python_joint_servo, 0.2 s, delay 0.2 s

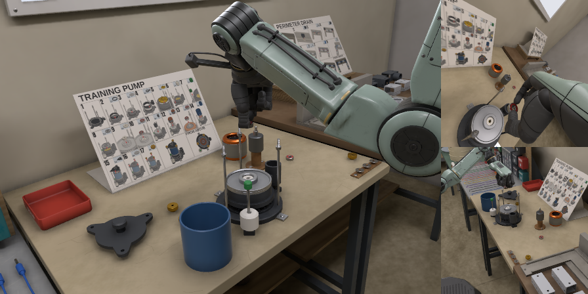R joints -19 4 116 -38 -104 56, 533 37 223, 0 -3 -100, 62 -79 2, 9, tips 23 35 129, 24 73 131, 8 54 76, -14 52 67. Torso joints 820. Base. Camera -97 508 516, 78 -48 -40, -54 -84 -6
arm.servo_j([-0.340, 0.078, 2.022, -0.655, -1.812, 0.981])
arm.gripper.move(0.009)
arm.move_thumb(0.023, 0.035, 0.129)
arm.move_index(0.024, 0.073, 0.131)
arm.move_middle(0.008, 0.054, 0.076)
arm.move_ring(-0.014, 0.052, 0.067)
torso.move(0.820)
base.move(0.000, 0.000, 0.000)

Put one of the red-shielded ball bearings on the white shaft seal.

arm.servo_j([-0.340, 0.068, 1.970, -0.646, -1.764, 1.018])
arm.gripper.move(0.000)
arm.move_thumb(0.023, 0.041, 0.127)
arm.move_index(0.024, 0.068, 0.129)
